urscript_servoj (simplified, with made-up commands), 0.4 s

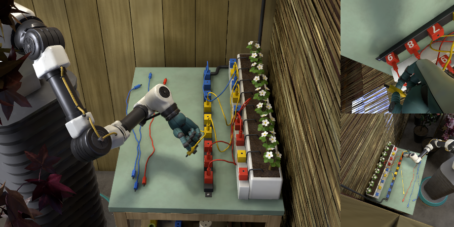R joints -21 44 108 -9 -95 -31, 231 -584 155, -42 -89 -18, 57 -11 -81, 0, tips 19 35 106, 18 57 109, 6 45 63, -10 43 56, -22 42 51. Torso joints 439. Base. Camera -593 -1267 1242, 55 52 -65, 66 -75 -4
servoj([-0.3607, 0.7690, 1.8923, -0.1534, -1.6513, -0.5435])
rq_move(254)
set_thumb([0.019, 0.035, 0.106])
set_index([0.018, 0.057, 0.109])
set_middle([0.006, 0.045, 0.063])
set_ring([-0.010, 0.043, 0.056])
set_little([-0.022, 0.042, 0.051])
set_torso([0.439])
set_base([0.000, 0.000, 0.0000])

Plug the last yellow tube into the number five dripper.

servoj([-0.4127, 0.7707, 1.7813, -0.5248, -1.3318, -0.1608])
rq_move(255)
set_thumb([0.021, 0.058, 0.092])
set_index([0.023, 0.035, 0.093])
set_middle([0.006, 0.044, 0.063])
set_little([-0.021, 0.041, 0.051])
set_base([0.000, 0.000, 0.0003])
